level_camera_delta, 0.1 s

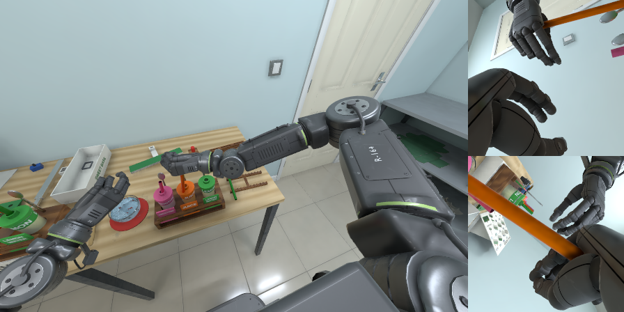R -200 323 342, -76 1 65, -65 0 -76, 0, tips 14 38 101, 21 44 106, 5 39 104, -8 34 51, -18 34 46. L -313 328 252, -37 12 92, -85 34 -39, 26, tips 13 -21 104, 20 -59 105, 5 -59 105, -9 -34 56, -18 -33 50. Base. Head -20 43. Camera 598, 0 68 73, 100 0 0

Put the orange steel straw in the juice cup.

R500500500t500501500i499498499m500501501r500500500l501500500 L523512498506511522500t500500500i499500500m500500500r500501500l500500500 E501500
